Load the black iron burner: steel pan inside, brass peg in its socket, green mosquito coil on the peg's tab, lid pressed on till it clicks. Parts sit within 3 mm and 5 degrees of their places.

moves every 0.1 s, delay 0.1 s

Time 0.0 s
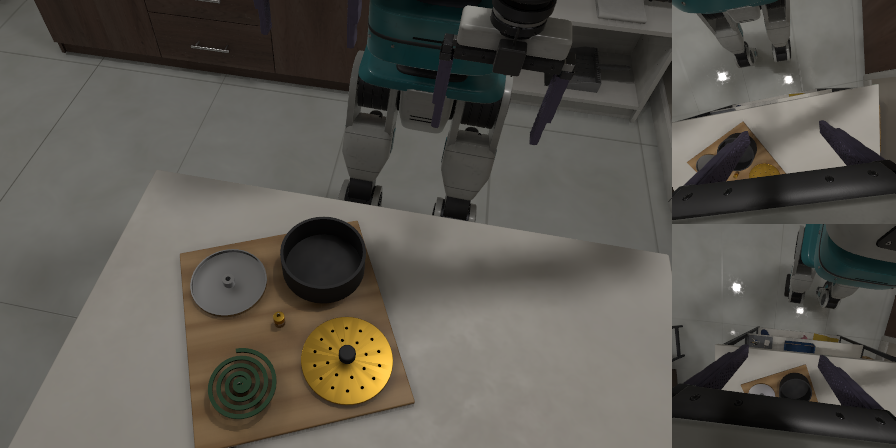C554 R493634440500600500597500475128e433580484 L556642396500600500597500475128e629591407

hold
B501500505
B505500516
B510500532
L501501499 B515501546
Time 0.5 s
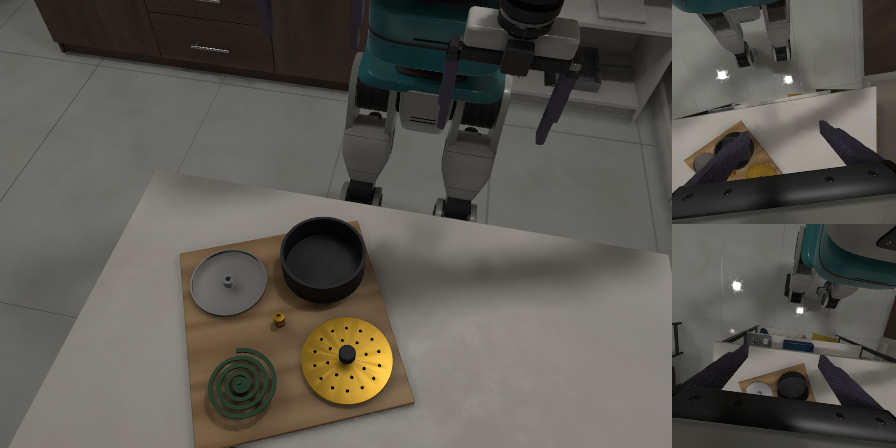C554 R494634437500600500598500478128e433580480 L560642395500600500598500478128e631591408

R501500498 B518501558
B520501565
L501500500 B521501569
B521501568
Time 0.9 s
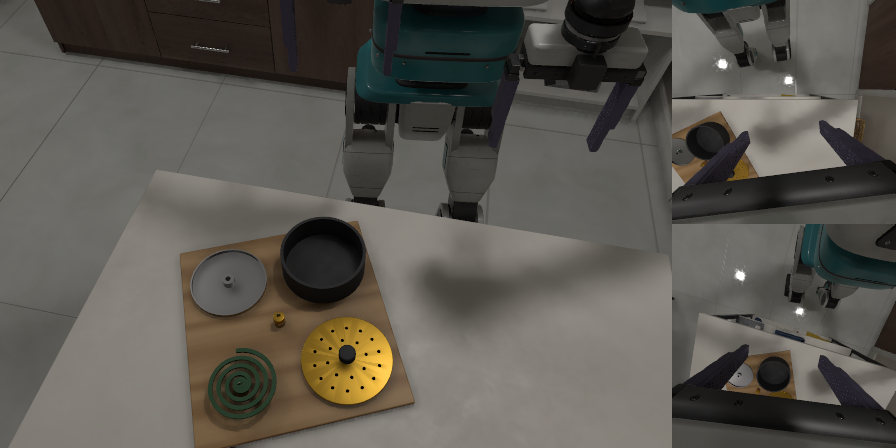C554 R507634418500600500600500496128e438580452 L579642389500600500600500496128e645591414

B519501564
B516501555
R500500501 B513501543
B509501529
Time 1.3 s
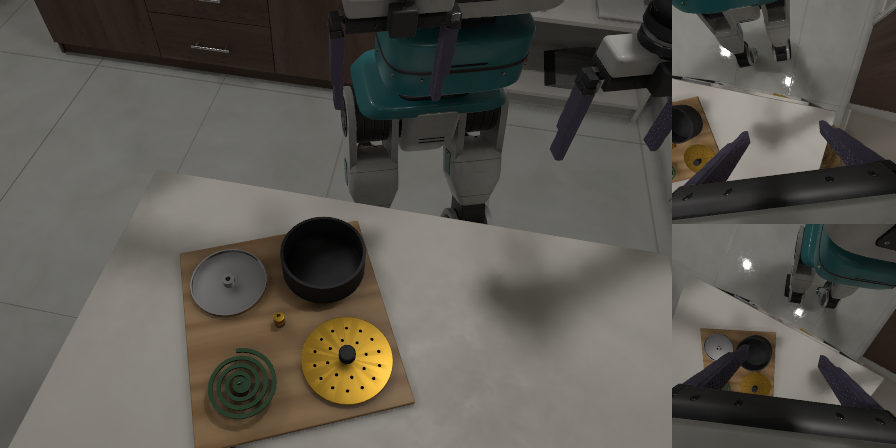C554 R523634402500600500599500515128e449580421 L599643387500600500599500515128e660591425

L499500500 B504500514
R499500501 L498499500
hold
hold
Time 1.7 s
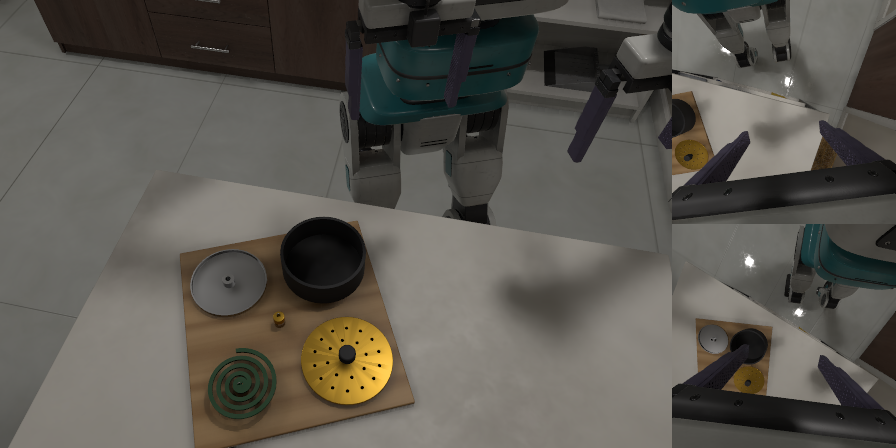C554 R526634400500600500598500519128e454580413 L603642387500600500598500519128e664591428

hold
R495505497500503500460
R487510494500506500460
R476519490500510500460
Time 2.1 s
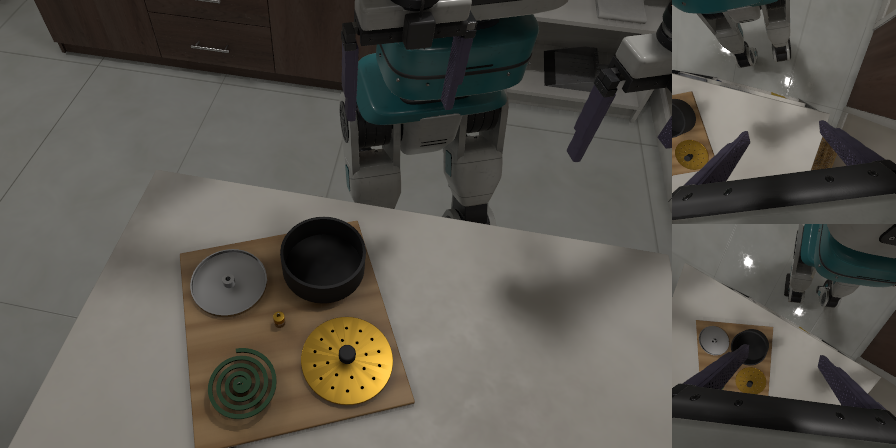C554 R525636399500600500599500515128e453581414 L603642387500600500598500519128e664591428

R468526486500515500500
R463529483500517500460
R462530483500517501460
R461530483500518501460e479523519
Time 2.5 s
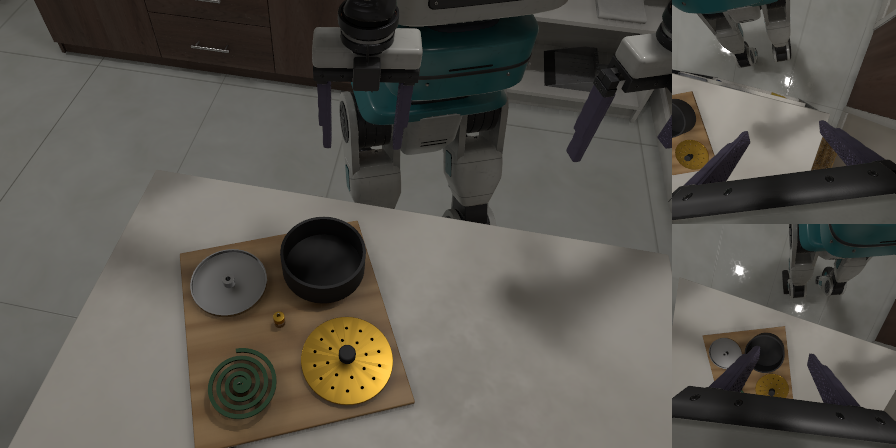C554 R511647392501600501600499493088e443591418 L603642387500600500598500519128e664591428

R461530483499518501460e481522520
R462530482499518500460e484521519
R462531482500518500500
R461530482500518501500
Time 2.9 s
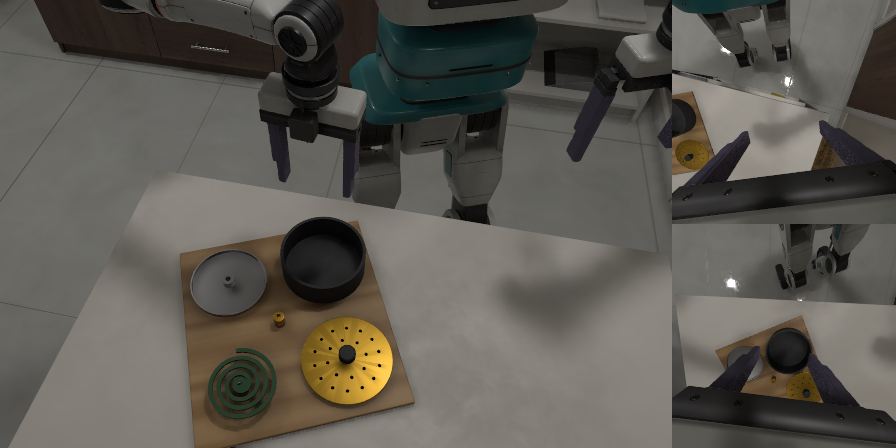C554 R494661384501600501594499466088e434601427 L603642387500600500598500519128e664590428

R461530483499518501500
R462531483499518501464
R462530483499518501500
R462530482499517501500
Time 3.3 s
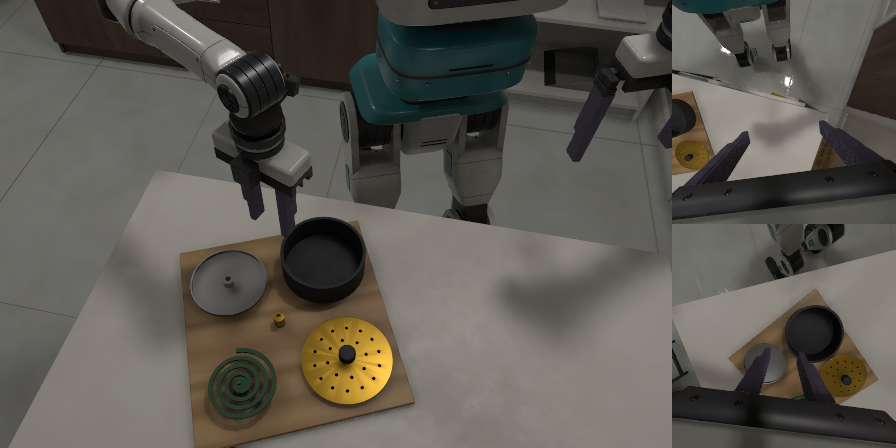C554 R477674376500600501581500442048e430609433 L603642387500600500598500519128e664590428

R463531482499517500500
R467533485500516500500
R473534488500513501500
R485528492499507501500
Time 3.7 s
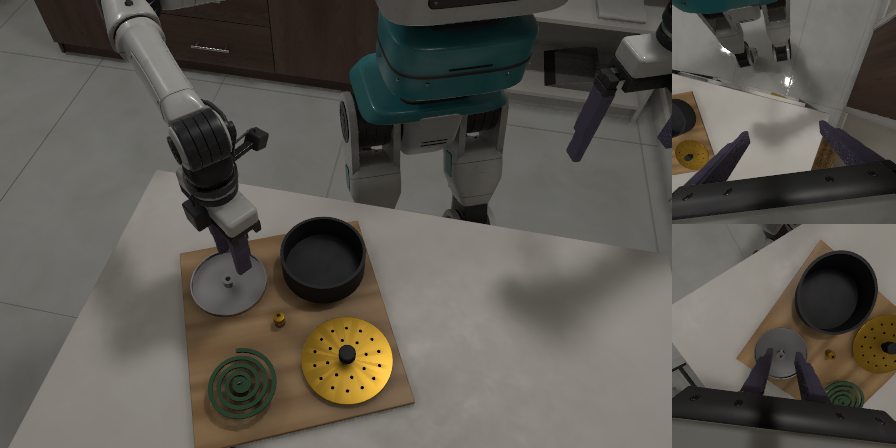C554 R462689369500600501564501423040e428612435 L603642387500600500598500519128e664590428

R495520497
R500510499
hold
hold
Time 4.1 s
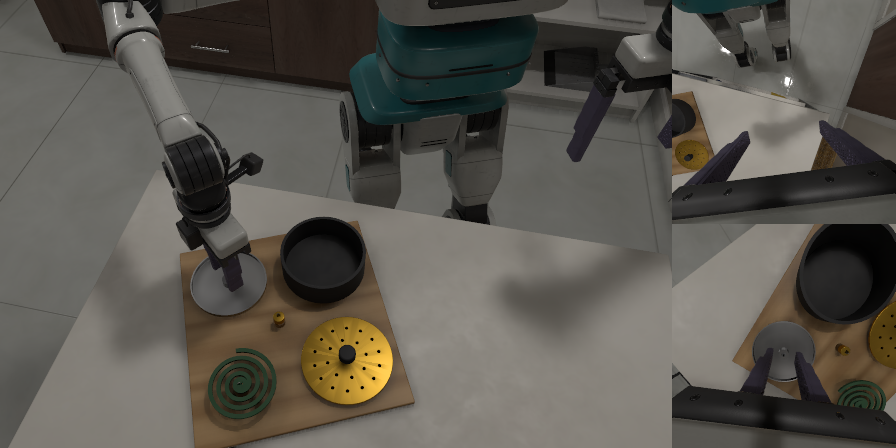C554 R459696367500600500561500421040e429613434 L603642387500600500598500519128e664590428

hold
R499505500
R499510500
R499512500
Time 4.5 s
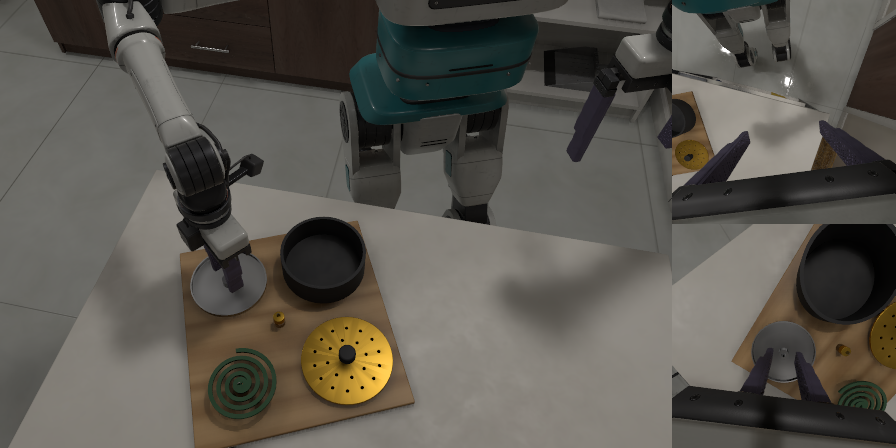C554 R459698367500600500561500421040e429613434 L603642387500600500598500519128e664590428

R499511500
R500507500
hold
hold
